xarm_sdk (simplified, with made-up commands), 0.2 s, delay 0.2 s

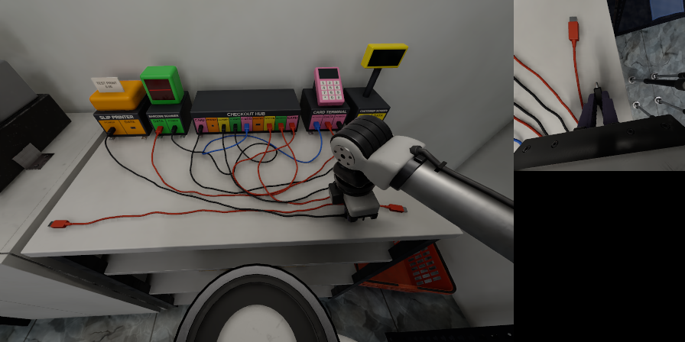R 475 -220 24, 1 -29 -96, -100 -2 0, 11. Base. Head 0 49. Camera 248 0 429, 66 0 -75, 0 -100 0
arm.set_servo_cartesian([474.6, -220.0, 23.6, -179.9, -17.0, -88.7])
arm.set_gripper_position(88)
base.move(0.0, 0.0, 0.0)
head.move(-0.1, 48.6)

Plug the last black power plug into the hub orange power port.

arm.set_servo_cartesian([489.0, -188.4, 82.8, -179.8, -17.0, -79.4])
arm.set_gripper_position(3)
base.move(0.2, 0.1, 0.0)
head.move(-0.1, 48.5)
